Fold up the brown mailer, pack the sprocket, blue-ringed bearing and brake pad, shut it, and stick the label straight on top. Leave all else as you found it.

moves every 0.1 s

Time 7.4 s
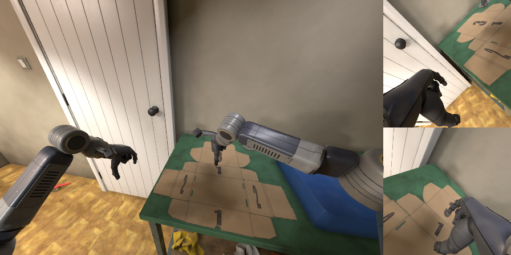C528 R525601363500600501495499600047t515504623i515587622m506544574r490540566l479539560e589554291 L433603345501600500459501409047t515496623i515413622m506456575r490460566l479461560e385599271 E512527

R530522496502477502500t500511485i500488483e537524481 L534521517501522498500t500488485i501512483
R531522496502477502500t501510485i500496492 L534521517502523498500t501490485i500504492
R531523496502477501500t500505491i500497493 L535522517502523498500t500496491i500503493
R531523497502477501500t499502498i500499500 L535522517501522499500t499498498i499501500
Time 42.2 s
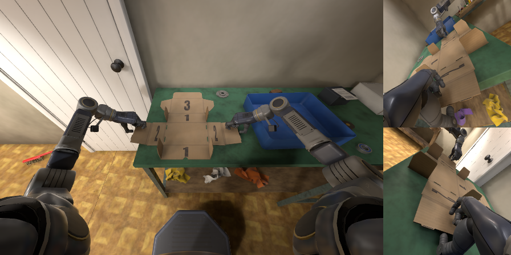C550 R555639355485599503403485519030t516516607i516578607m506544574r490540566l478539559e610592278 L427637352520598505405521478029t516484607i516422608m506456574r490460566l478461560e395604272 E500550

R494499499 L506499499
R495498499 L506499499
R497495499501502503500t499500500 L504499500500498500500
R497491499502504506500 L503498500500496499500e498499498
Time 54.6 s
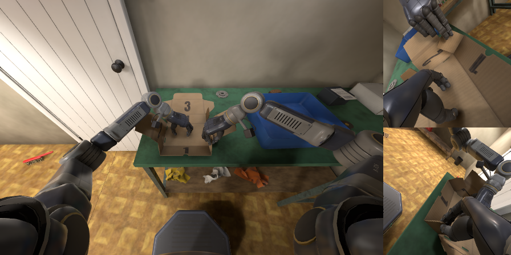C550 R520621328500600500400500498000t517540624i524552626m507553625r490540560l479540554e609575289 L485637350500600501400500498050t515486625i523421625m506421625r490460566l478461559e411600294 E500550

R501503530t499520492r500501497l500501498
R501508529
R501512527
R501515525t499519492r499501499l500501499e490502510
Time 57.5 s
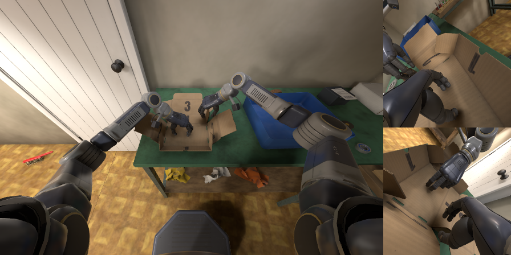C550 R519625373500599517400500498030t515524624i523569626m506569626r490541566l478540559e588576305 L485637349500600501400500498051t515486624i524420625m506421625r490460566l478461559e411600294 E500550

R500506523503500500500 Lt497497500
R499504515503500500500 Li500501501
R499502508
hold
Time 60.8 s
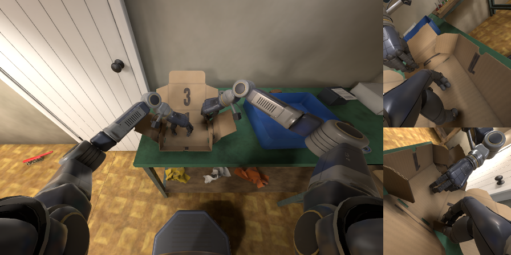C550 R520625365499596530400500498000t511538624i523550624m504550624r490540560l479540554e599578298 L485637349501600500400501498051t515486624i524421625m506420625r490460566l478461559e411600293 E500550

R500517475508500499500e518510480 Lt498494500
R499518480507500500500e514510483
R500517485505500500500t509527488r500501498l500501499
R500513491503500500500 Lt498494501m500502501
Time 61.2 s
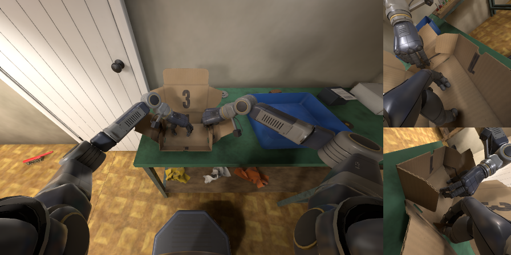C550 R520630357500591541400500498000t512538624i523550624m504550624r491540558l479540552e605581291 L485637349501600500400501498050t515486624i524421625m506420625r490460566l478461559e411600294 E500550

R500510495501500500500
Rm501489495r499501499l500501499
Lm500502500
R500504500499500500500
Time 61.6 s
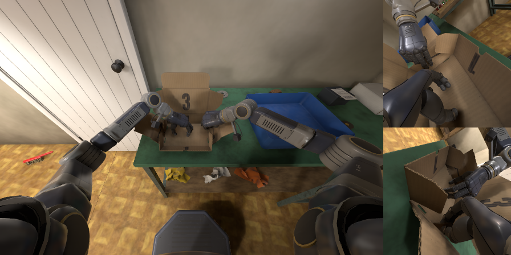C550 R520632356499590543400500498000t513538624i523550625m507551624r490541556l478541551e606582290 L485637349500600501400501498050t515486624i524421625m506420625r490460566l478461559e411600294 E500550

Rm498488494r500502499 Li500499500
R500503499
Lt499493500i500504500m500505500
L498513499t500488500i500505500m500511500
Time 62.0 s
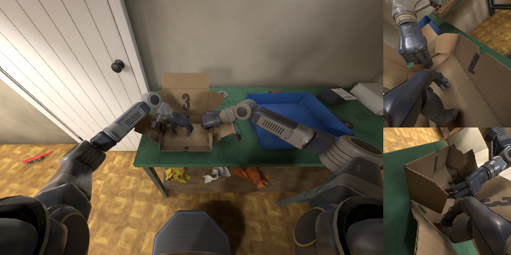C550 R520632356499590543400500498000t513538624i523550625m508551625r490543556l478541551e606583289 L485637349500600501400500498050t515486624i524421625m506421625r490460566l478461559e411600294 E500550

Rt508527488m496487493 L498507499t500489500
L498495499500499498500i500505500m500505500
L500481497500497497500t500494500i500505500m500502500
L500470492501489497500t500497500i500505500
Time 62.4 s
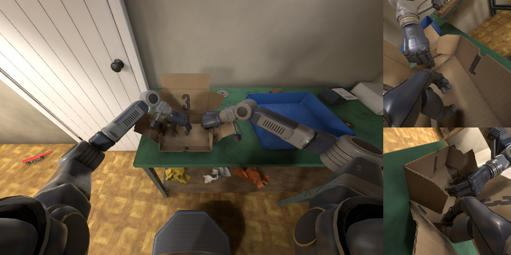C550 R519632355499590543400500498000t514538624i523550625m508550624r490543556l478541551e606582288 L484634348501600500400501496033t515477625i524427626m506430625r490460566l478461559e410599292 E500550

R501502499 L500469487501480497500t500493498i500504499m500504499e483498488
L500475483501472497500t500498500i500503500m501500500
L500481481501467497500i500501500m500499500
L501486479501465497500
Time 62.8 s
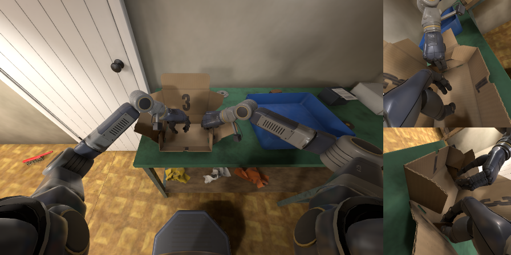C550 R520632355499590543400500498000t514538624i523550625m508550624r490543556l478541551e606582288 L484623341505600503409505458028t515474624i524431625m507432625r490460566l478461559e402601285 E500550

L502488478502465497500t500501500
L504492477503465497500
Rt508527487m496486492 L505496476503465497500
L506500475504465498500e517514504
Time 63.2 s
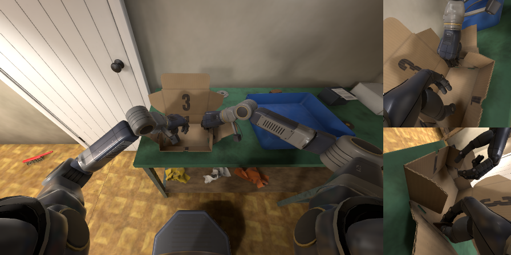C550 R520632355499590543400500498000t514538624i523550625m508550624r490543556l478541551e606582288 L486619332506599510443512418029t515475625i524431625m506431625r490460566l478461559e403607280 E500550

L506501474504465499500
L506502475504466498500
L505504477504468498500
L504510482503475499500
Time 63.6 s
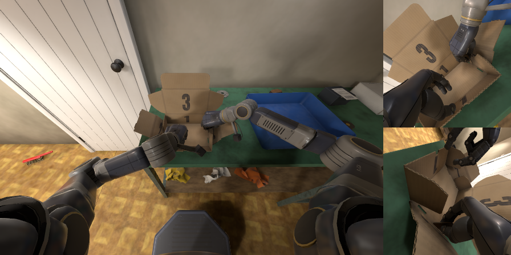C550 R520632355499590543400500498000t514538624i523550625m507551624r490543556l478541551e606582288 L488619322502598519491519402029t515475624i524431625m506431625r490460566l478461559e416613285 E500550

L503516488502483500500e520507504
L501521494501491501500
L500522497
Rt509527487i498490495 L499518499
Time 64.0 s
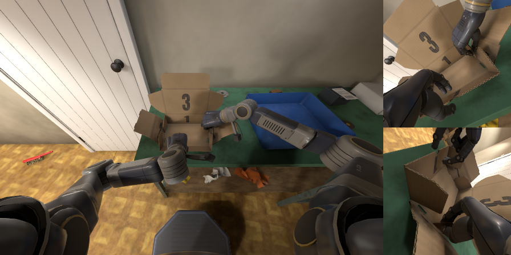C550 R519632355499590543400500498000t514538624i523550625m507551624r490543556l478541551e606582288 L489627319499598521507521402029t515475624i524431625m506431625r490460566l478461559e420616284 E500550

L500511500
L500506500
L500502499
hold
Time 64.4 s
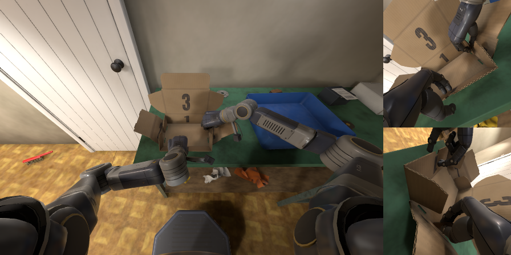C550 R519632355499590543400500498000t515538624i523551624m507551625r490543556l478541551e606582288 L489631319499598521506521402029t515475624i524431625m506431625r490460566l478461559e419617282 E500550

hold
L500499500t500495500i500504500m500504500
Lt500494500i500505500m500505500
L501499500i500505500m500505500
L501498500t500495500i500505500m500505500
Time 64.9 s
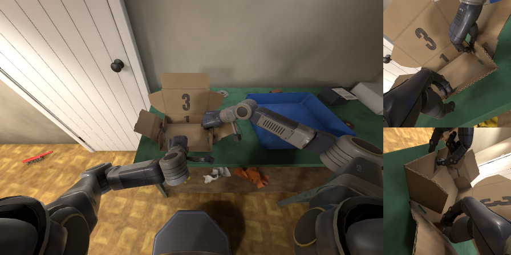C550 R520632355499590543400500498000t515538624i523551624m507551625r490543556l478541551e606582288 L489630319499598521506521402019t515470625i524436625m506436625r490460566l478461559e419617282 E500550

Lt500495500i500505500m500505500
Lt500495500i500505500m500505500
Lt500495500i500505500m500505500
Lt500495500i500505500m500505500
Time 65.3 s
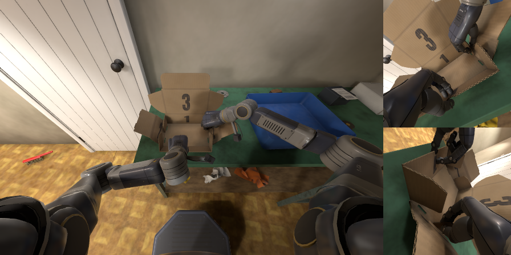C550 R519632355499590543400500498000t515538624i523551624m507551625r490543556l478541551e606582288 L489630319499598521506521402009t515465625i524442626m506441626r490460566l478461559e420617282 E500550

Lt500500499i500506500m500500499
Lt500492498i499503499m500504498
L500499501499500500500t502481493i498507496m500509495r500500498l501499498
L500498503498500500500t503472488i497511494m499512494r500500497
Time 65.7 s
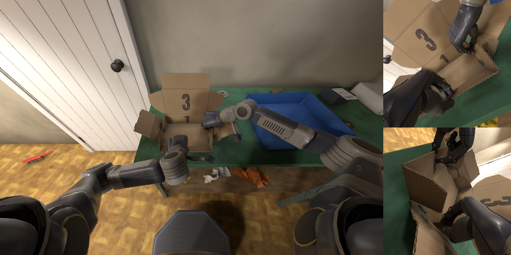C550 R520632355499590543400500498000t515538624i523551624m507551625r490543556l478541551e606582288 L489630320499598521506521402005t516463624i524444625m506442625r490460565l478461559e420617283 E500550

L500496506497500500500t503473487i497513494m499514493r500500497l501499497
L500495508495500500500t502476489r500500497
Rt510527487i497490496m497485491 L499495509494500500500m499514493r500500497l501500498
L500496510493500499500t502479491r500500497l500500498
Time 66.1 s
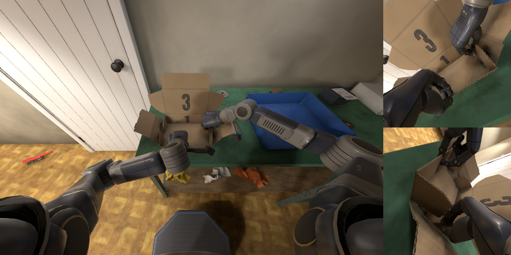C550 R519632355499590543400500498000t515539624i523551625m507551625r490543556l478541551e606582288 L489627323499599515506515401000t515459623i523445624m506444624r490460562l479460556e421615285 E500550

L499497510493500499500r500500497l500500498
L499498510494500500500t503481492i499509496m500510495l500500498
L500500511494500500500t503478490i498510496m500511494r500499497l500499498
L500502511494500500500l500499498e500494505
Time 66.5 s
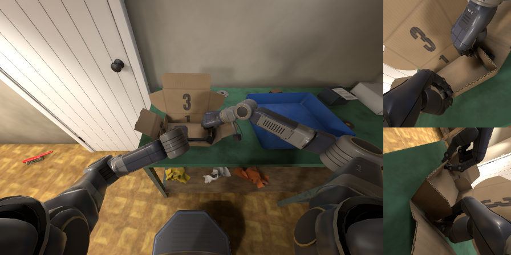C550 R520632355499590543400500498000t516539624i523551625m507550624r490543556l478541551e606582289 L489626327499600505506505400000t515460623i523447624m506445624r490460558l479460553e423614288 E500550

L500504511496500499500m499510495e499495503
L500506511497500499500r500499499l500499499
L500507508
L500507507t505475489i499506498m500508497r499499499
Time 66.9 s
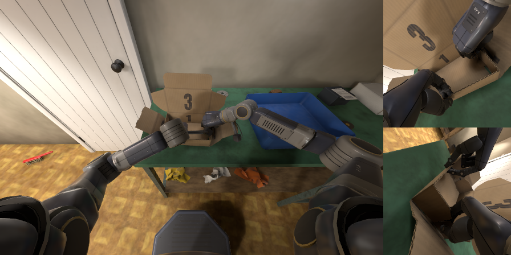C550 R520632356499590543400500498000t516539624i523552625m507550624r490543556l478541551e606583289 L489627331501600501506501400000t513461623i522449623m506447622r490459557l478458551e422612289 E500550

Rt507527488
hold
hold
hold
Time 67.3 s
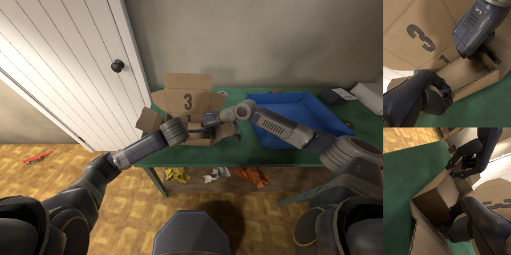C550 R520632356499590543400500498000t516539624i523552625m507550624r490543556l478541551e606583289 L489627332501600501506501400000t514460623i522449624m507447623r490458556l478458551e422612290 E500550

L500506501499500501500
L500507503499501501500
L500507505500503500500
L499507505500504500500
